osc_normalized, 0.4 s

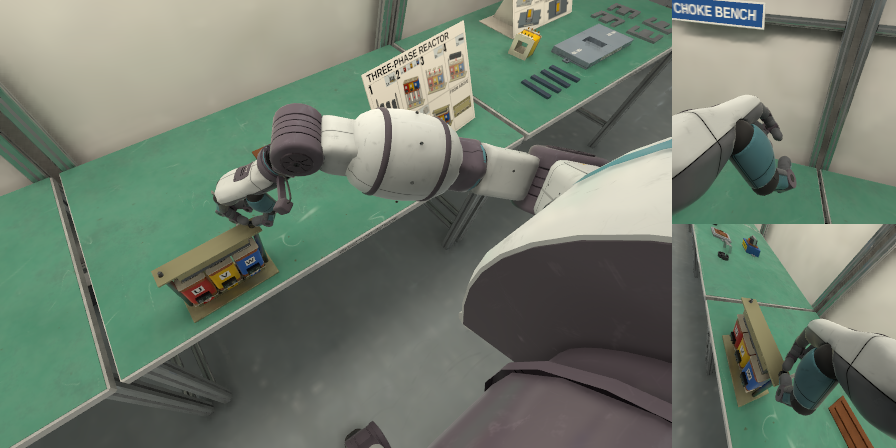R 539 -118 933, 0 0 -100, 72 70 0, 0, tips 24 44 135, 27 71 136, 9 56 86. L 758 480 1144, 52 -52 -67, -84 -43 -32, 18, tips 24 -31 134, 25 -86 135, 8 -54 93. Base. Camera 128 -41 1500, 45 -32 -83, -58 -82 0

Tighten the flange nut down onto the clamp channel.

[0.000, 0.000, 0.000, 0.000, 0.000, 0.000, 0.92, -0.056, -0.035, 0.009, 0.043, 0.031, 0.007, 0.000, 0.000, 0.000, 0.000, 0.000, 0.000, 0.000, 0.000, 0.000, 0.69, 0.000, 0.000, 0.000, 0.000, 0.000, 0.000, 0.000, 0.000, 0.000, 0.000, 0.000, 0.000]
